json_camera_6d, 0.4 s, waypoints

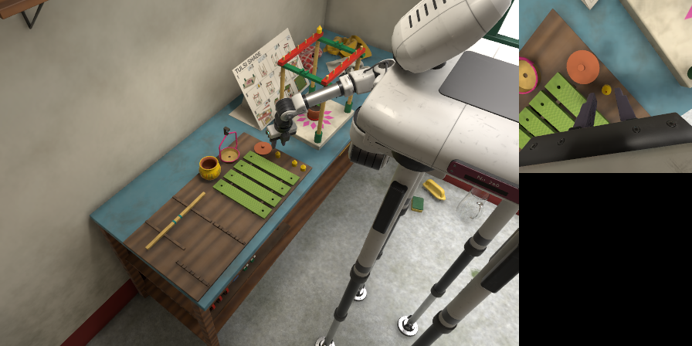R 77 -119 1548, -8 48 87, 92 -31 25, 33. Base. Camera 1189, -1 -65 -76
{"arm": {"position": [0.077, -0.119, 1.548], "rotation": [-0.389, -0.820, 0.420, 0.918, -0.306, 0.253], "gripper": 0.033}, "base": [0.000, 0.000, 0.000]}

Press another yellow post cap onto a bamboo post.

{"arm": {"position": [0.077, -0.110, 1.556], "rotation": [-0.388, -0.821, 0.418, 0.918, -0.304, 0.255], "gripper": 0.033}, "base": [0.000, 0.000, -0.001]}
